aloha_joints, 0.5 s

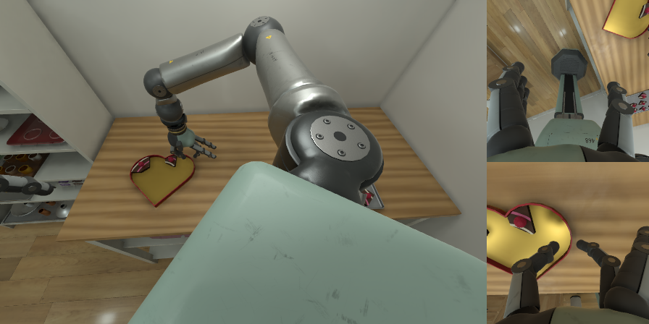R joints 95 56 -111 102 -74 -2 -82, 502 -348 878, 0 -2 -100, -80 -59 1, 27, tips 0 -23 145, 23 101 131, 0 22 147, -23 99 132. L joints 147 19 -109 111 -71 51 -88, 407 48 1226, 0 0 -100, 0 -100 0, 126, tips 0 76 145, 23 -74 147, 0 -74 147, -23 -74 147. Torso joints 749. Base. Head -60 54. Camera 91 -65 1466, 29 -50 -81, -87 -50 0
[2.570, 0.327, -1.895, 1.939, -1.236, 0.884, -1.533, 1.00, 0.000, 0.076, 0.145, 0.023, -0.074, 0.147, 0.000, -0.074, 0.147, -0.023, -0.074, 0.147, 1.660, 0.986, -1.937, 1.775, -1.286, -0.028, -1.428, 0.21, 0.000, -0.023, 0.145, 0.023, 0.101, 0.131, 0.000, 0.022, 0.147, -0.023, 0.099, 0.132, 0.749, 0.000, 0.000, 0.000, -1.050, 0.949]

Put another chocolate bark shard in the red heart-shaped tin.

[2.569, 0.327, -1.897, 1.938, -1.236, 0.883, -1.536, 1.00, 0.000, 0.076, 0.145, 0.023, -0.074, 0.147, 0.000, -0.074, 0.147, -0.023, -0.074, 0.147, 1.622, 1.374, -1.907, 2.199, -1.370, -0.177, -0.853, 0.21, 0.000, -0.023, 0.145, 0.023, 0.103, 0.129, 0.000, 0.022, 0.147, -0.023, 0.103, 0.128, 0.749, 0.000, 0.000, 0.000, -1.047, 0.949]
